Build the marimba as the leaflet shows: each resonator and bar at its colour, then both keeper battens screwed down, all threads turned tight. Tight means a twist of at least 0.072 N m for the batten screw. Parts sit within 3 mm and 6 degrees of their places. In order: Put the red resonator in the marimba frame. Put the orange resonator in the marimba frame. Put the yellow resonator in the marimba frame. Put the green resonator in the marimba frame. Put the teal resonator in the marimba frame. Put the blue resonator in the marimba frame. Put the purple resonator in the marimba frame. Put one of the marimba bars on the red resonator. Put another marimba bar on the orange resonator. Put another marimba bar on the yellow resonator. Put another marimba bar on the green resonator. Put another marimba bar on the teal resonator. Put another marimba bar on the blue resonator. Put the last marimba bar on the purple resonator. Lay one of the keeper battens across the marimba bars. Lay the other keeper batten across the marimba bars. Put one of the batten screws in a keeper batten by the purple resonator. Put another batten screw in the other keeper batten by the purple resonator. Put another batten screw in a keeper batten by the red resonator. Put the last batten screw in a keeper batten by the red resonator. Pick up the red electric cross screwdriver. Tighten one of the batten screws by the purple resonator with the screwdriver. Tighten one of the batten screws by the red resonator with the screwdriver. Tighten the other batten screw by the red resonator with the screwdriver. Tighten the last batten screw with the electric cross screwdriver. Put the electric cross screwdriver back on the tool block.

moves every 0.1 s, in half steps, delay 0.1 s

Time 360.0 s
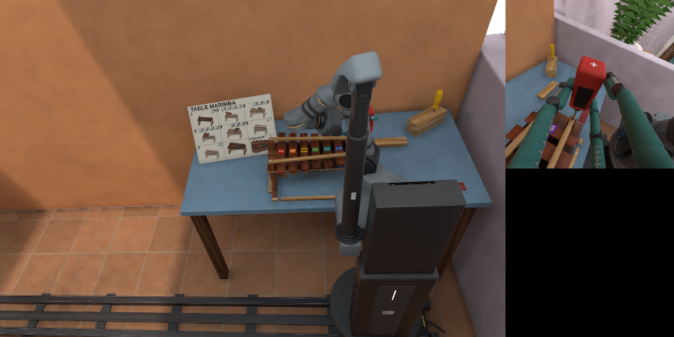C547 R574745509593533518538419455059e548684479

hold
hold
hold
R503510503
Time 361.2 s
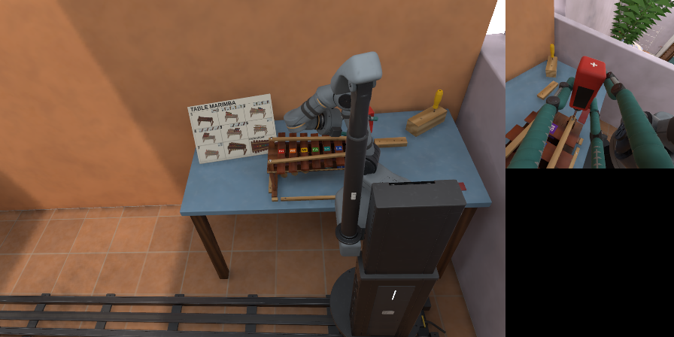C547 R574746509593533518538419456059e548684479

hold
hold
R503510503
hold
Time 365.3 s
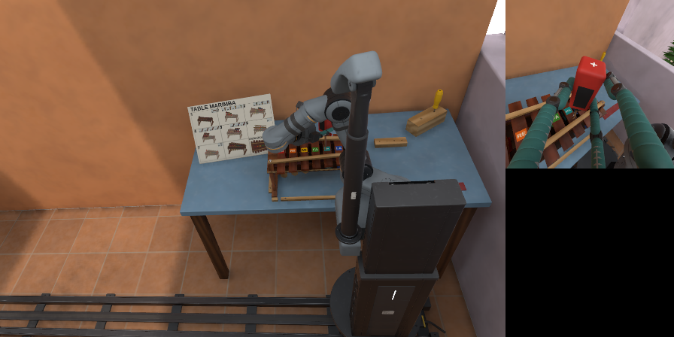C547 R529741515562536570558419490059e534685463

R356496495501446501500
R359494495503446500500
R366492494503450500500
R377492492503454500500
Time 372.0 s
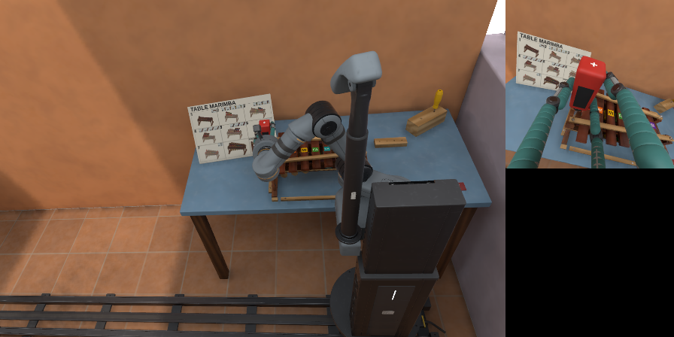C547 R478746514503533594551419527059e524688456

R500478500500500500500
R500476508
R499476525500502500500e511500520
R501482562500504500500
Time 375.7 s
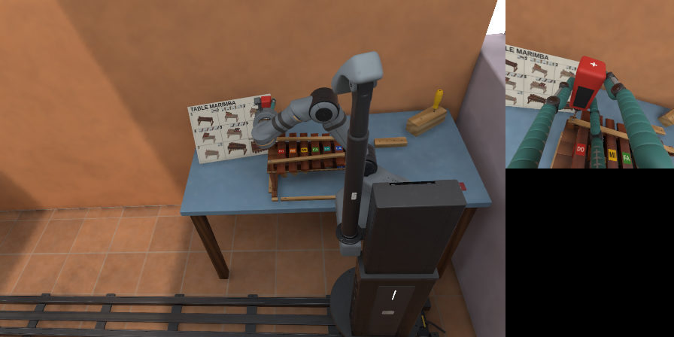C547 R481745550507534594552419526059e526691474

R500514503
hold
R500514503
hold
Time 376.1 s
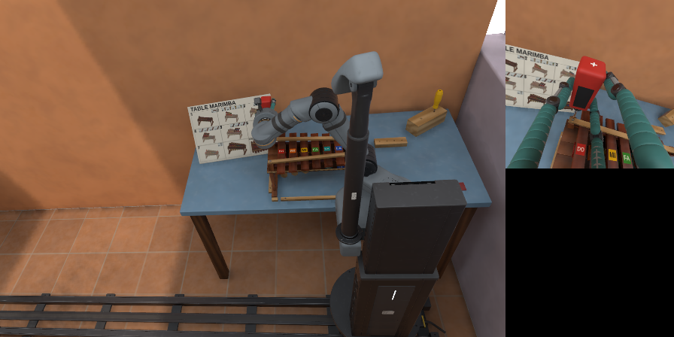C547 R481745550507534594552419526059e526691474

R500514503
hold
R500514503
hold
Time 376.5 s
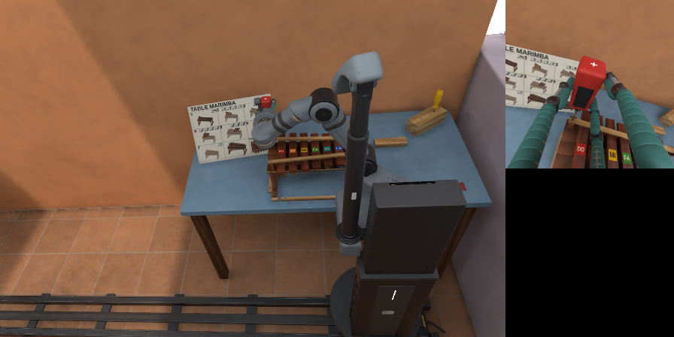C547 R481745550507534594552419526059e526691474

R500514503
hold
hold
hold
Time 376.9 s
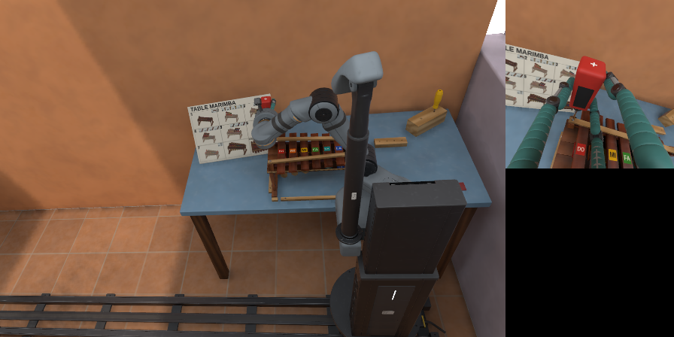C547 R481746550507534594552419526059e526691474

R500514503
hold
hold
hold
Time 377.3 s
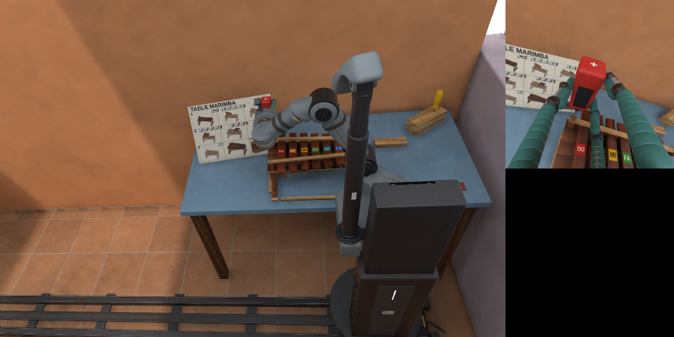C547 R481746550507534594552419526059e526691474

hold
hold
hold
hold
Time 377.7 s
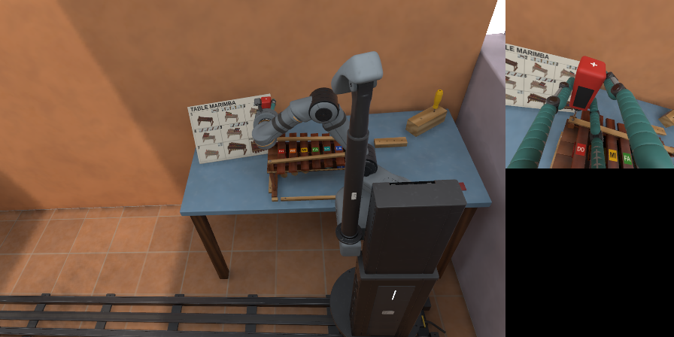C547 R481746550506534594552419526059e526691474

hold
hold
R501512501
hold
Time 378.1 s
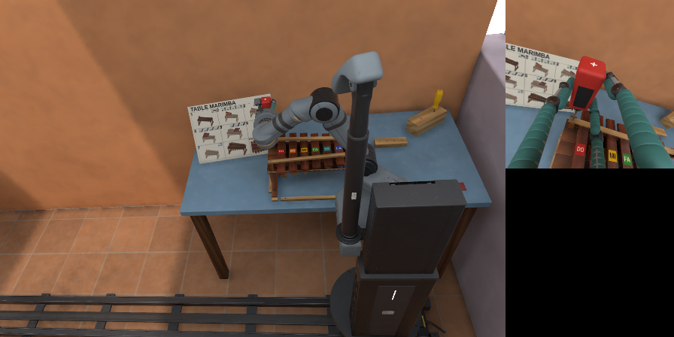C547 R481746550505534594551418527059e527690474

hold
hold
hold
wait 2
R501508501497500500500
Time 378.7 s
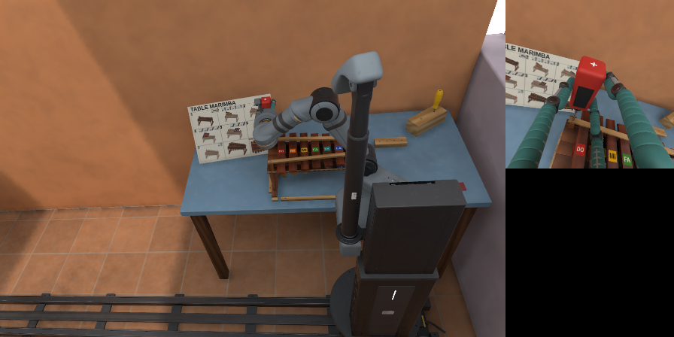C547 R481746550505534594551418527059e527691474

R500506503497496500500
R500500503497496500500
R501494501
R500486500500498500500
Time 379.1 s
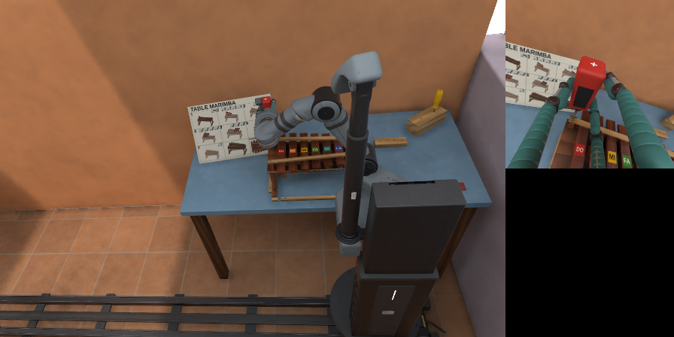C547 R481746550503535594551419529059e529690475

R501476499
R511474498500502500500
R528478498500510500500
R562486496500520500500
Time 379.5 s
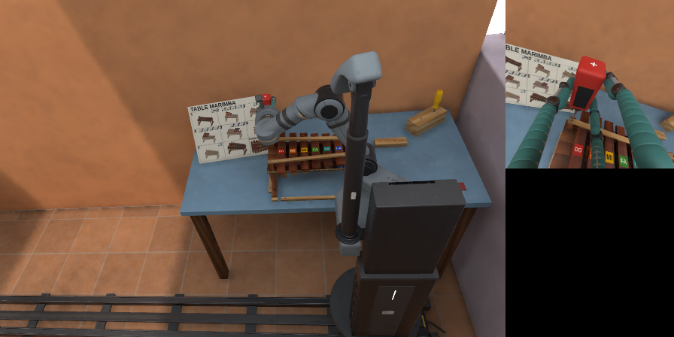C547 R483742550504536593551419529059e532688474

R598494493500532500500
R626498489499540501500
R639500488499546501500
R643500486500548500500
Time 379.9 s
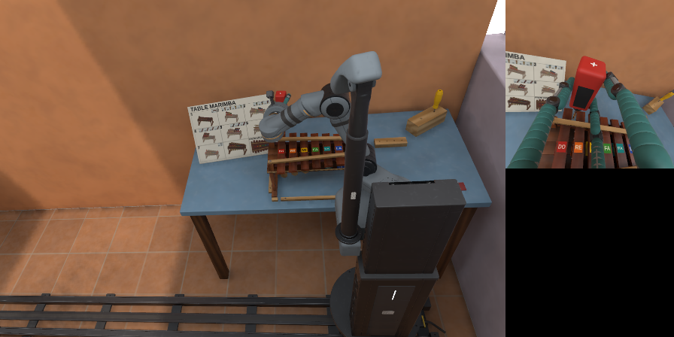C547 R505740548525537590557420517060e538686474

R643498484500548500500
R644498481500548500500
R644498478499548499500
R644496475500550497500
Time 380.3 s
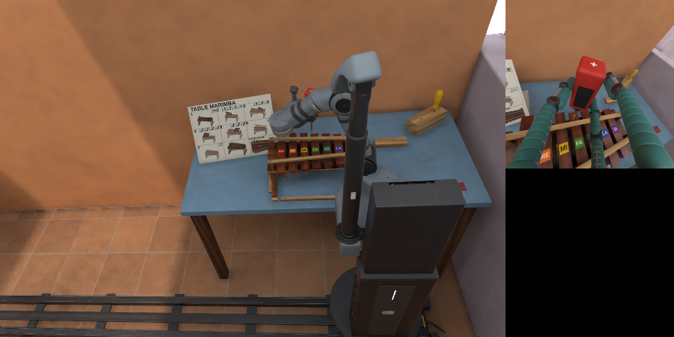C547 R535740543554537576560420497059e546684475

R640494474503548497500
R630494472503546497500
R621496472503542497500
R601498474501536499500
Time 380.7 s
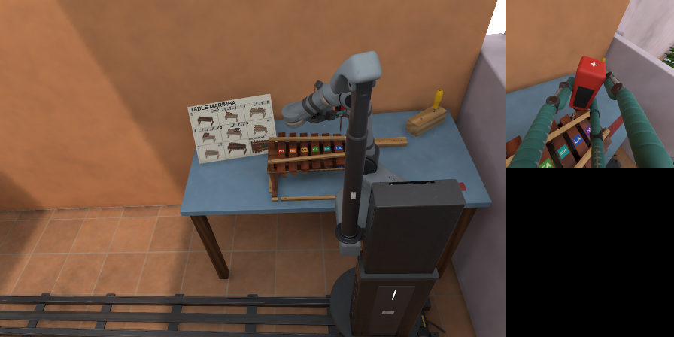C547 R564739537576536553554419477059e555683477

R579500479501526499500
R546512487500516497500
R517524495
R500518500
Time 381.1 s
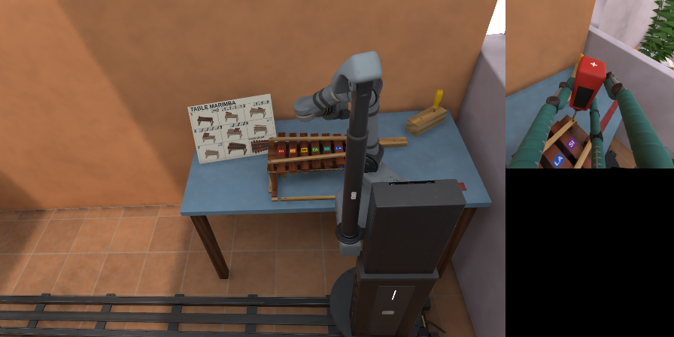C547 R578741532585535540549419468059e557683479

hold
hold
R501498499501500501500
hold
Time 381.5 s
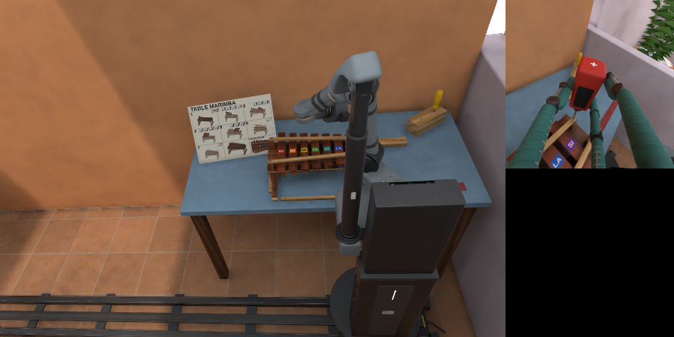C547 R578743532585535540549419468059e557683479

hold
hold
hold
R499506499
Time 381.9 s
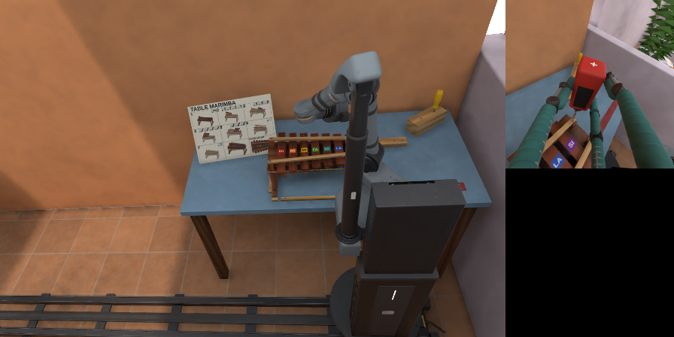C547 R577743533585535540549419468059e557683479

R497510500
R499510499
R500508500
R500508500
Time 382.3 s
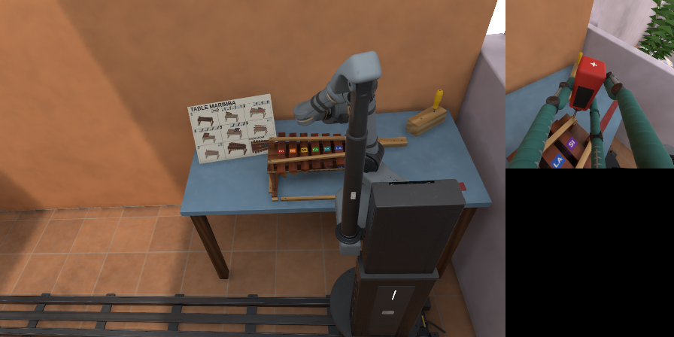C547 R577745533585534541549419468059e555684480

R500510500
R500514500
R500516503
hold
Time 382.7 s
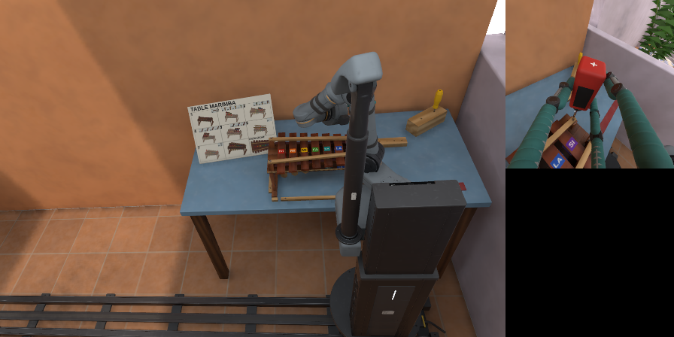C547 R577745532585533541548419467059e554684481

R501516504
hold
hold
hold
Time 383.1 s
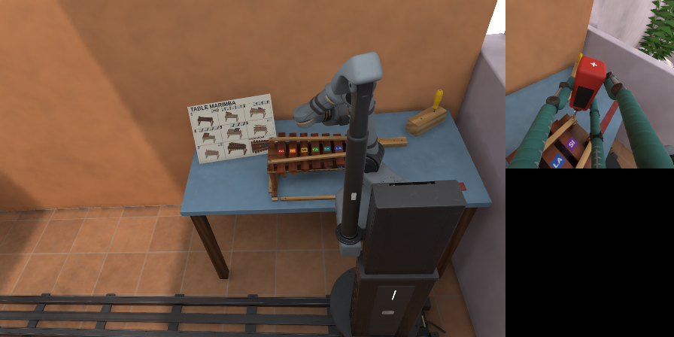C547 R577745532585533541548419467059e554684481

hold
R503516506
hold
R503516503
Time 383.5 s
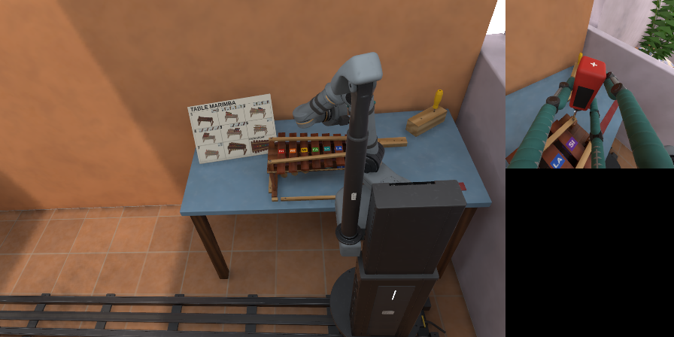C547 R577745532585533541548419467059e554684481

hold
R501516504
hold
hold
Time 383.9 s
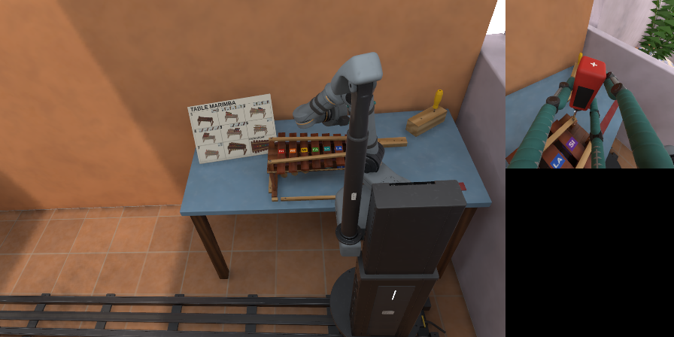C547 R577746532585533541548419466059e554684481

hold
hold
hold
R503516503
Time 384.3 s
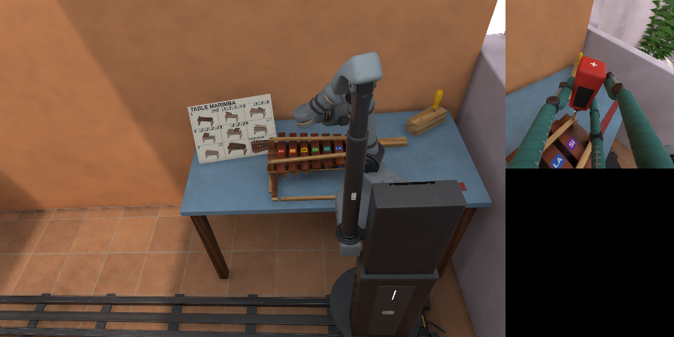C547 R577746532585533541548419467059e554684481

hold
hold
hold
hold
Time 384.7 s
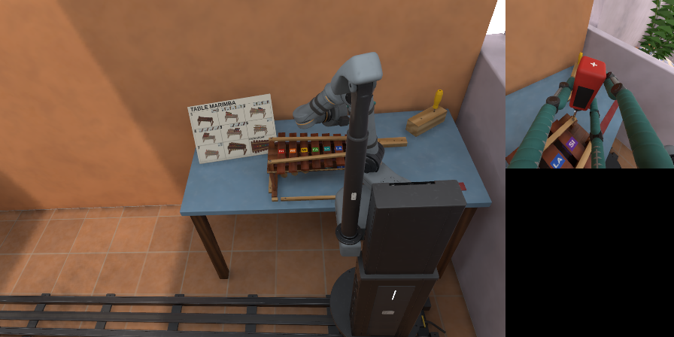C547 R577746532585533541548419466059e554684481

R501514504
hold
R501514504
hold
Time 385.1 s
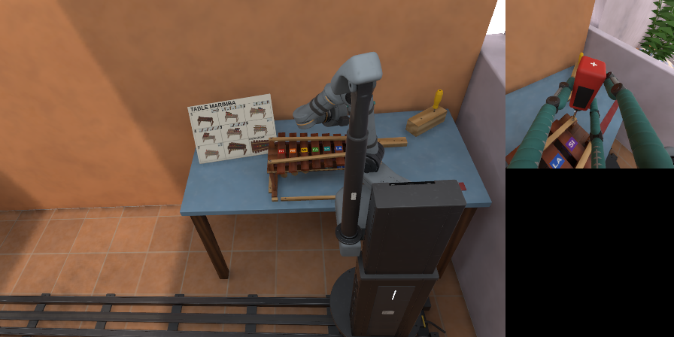C547 R577746532584533543548418468059e554684481

hold
hold
hold
hold
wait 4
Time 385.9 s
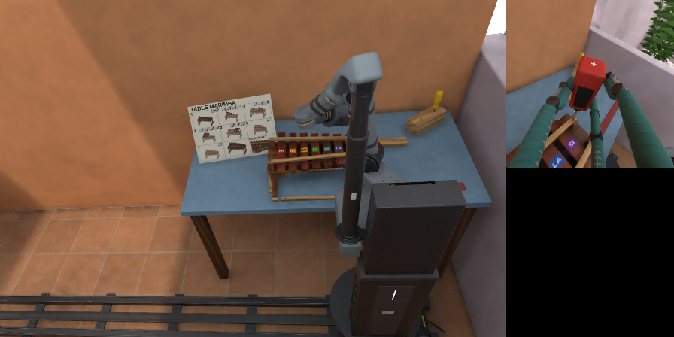C547 R577746532584533543548419468059e554684480

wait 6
R503512503497500503500
R503508503497496503500
R503502503497494503500
R500496503
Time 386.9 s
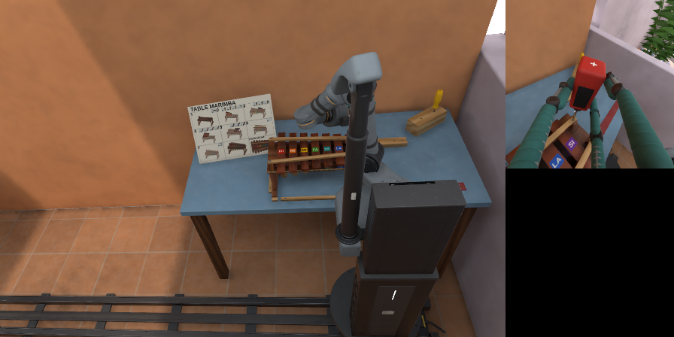C547 R577746532583534544549419469059e556684479

R499488501
R500480500500500500500
R510480507501500499500
R525484521500502497500
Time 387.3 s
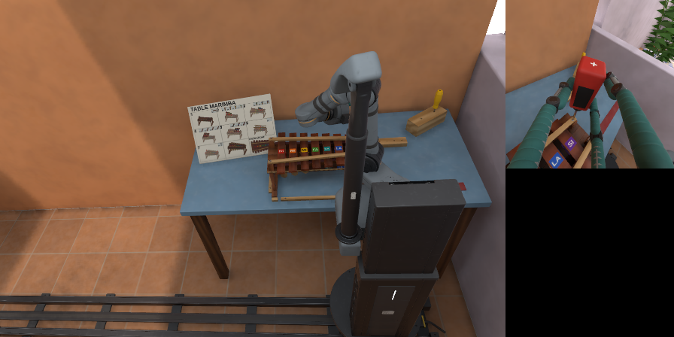C547 R577743533582535545550419470059e559683478

R552502547499506496500
R577522568500510494500
R595532578500510494500
R602536580497506497500
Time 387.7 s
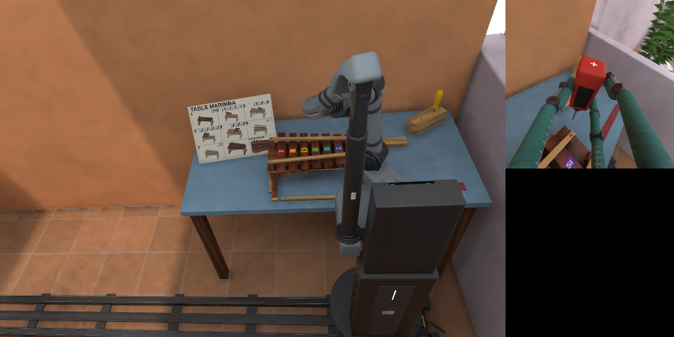C547 R591745544586532539545417468059e562684487

R603538579499504499500
R605540577500502500500
R605540577
R605540574
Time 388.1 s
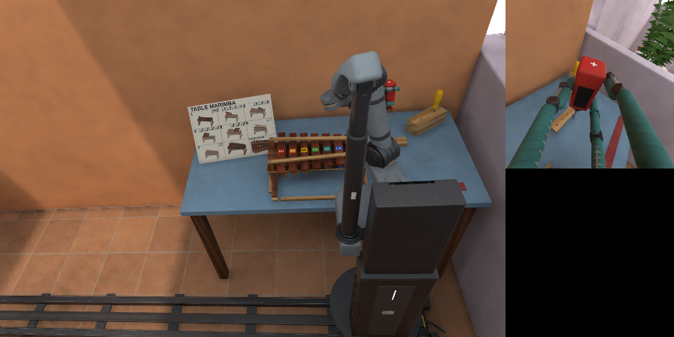C547 R614754560588531535542416467059e570688502

R608542572500496503500
R608544572501494504500
R608544569501492504500
R608542566501490504500
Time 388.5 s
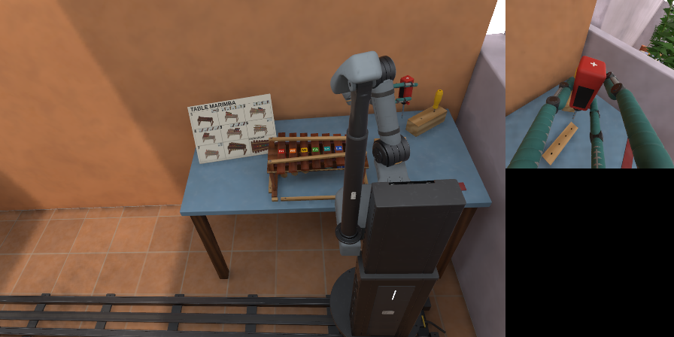C547 R638763575587532537544416468059e583693515

R605540563504490504500
R598540559504488504500
R579542547503490503500
R557540532503492503500
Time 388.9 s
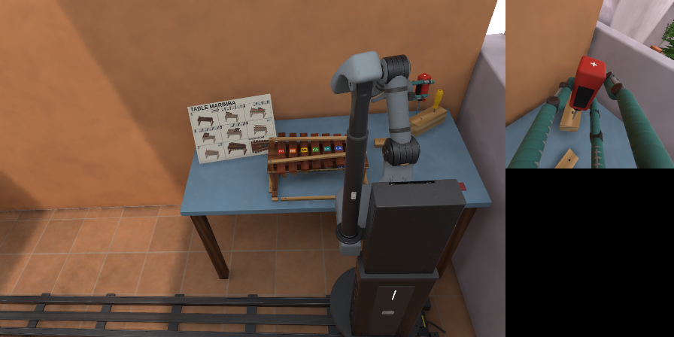C547 R661772588584534543548418470059e599700523

R526536516
R507532504
R496518501
hold
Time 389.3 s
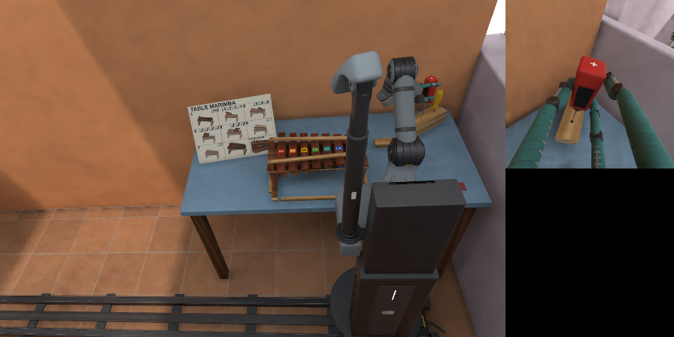C547 R666780591582534546550419470059e603704527

hold
hold
hold
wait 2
R497506497
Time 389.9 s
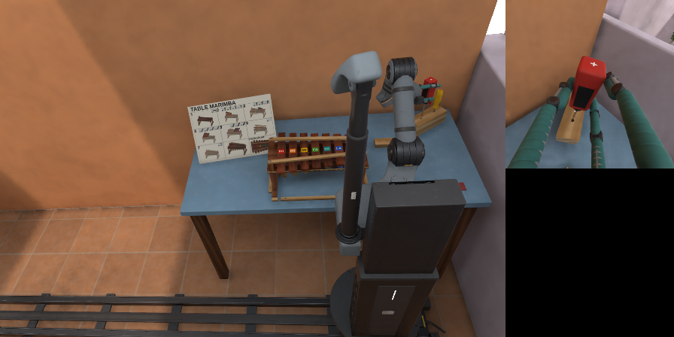C547 R666780591582534546550419470059e603704527

R497514497
R499526499
R499536499500502500500
R499548499
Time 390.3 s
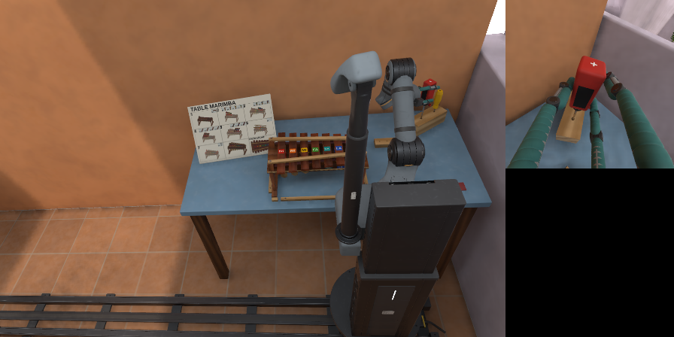C547 R666784590582534545550419470059e602708530

R500554500
R501546499
R500532497
R499520499
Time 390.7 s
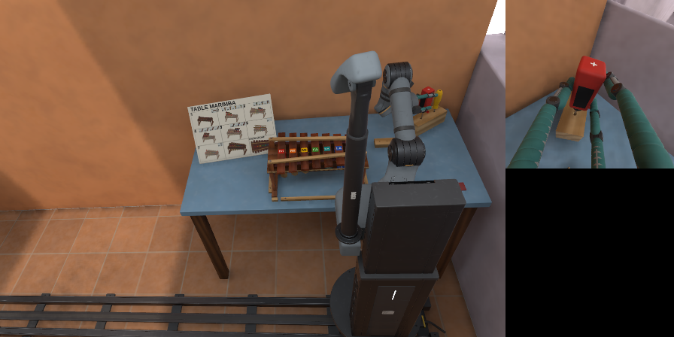C547 R666795591583534545550419470059e603715536

R499514499
hold
hold
hold
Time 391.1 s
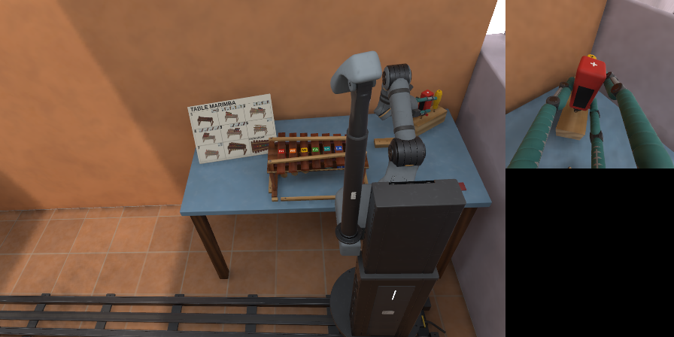C547 R666797591582534545550419470059e603717537

hold
hold
R500498497
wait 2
R500500497499500499520
